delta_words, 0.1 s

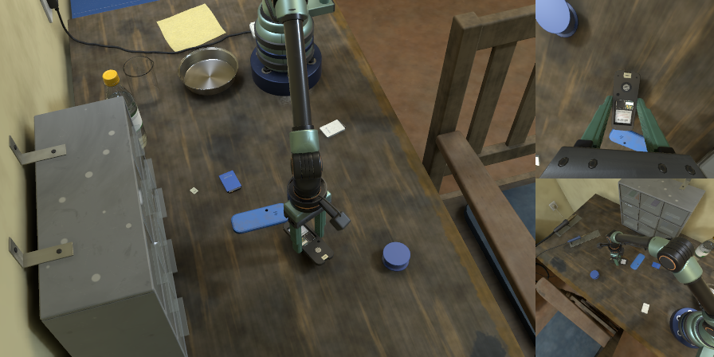R 11 1030 632, 0 100 0, -80 0 -60, 43. Camera 1067, -5 79 60, 100 7 0

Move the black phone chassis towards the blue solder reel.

R right 10 down 12 near 5 tipaway 0 close 10
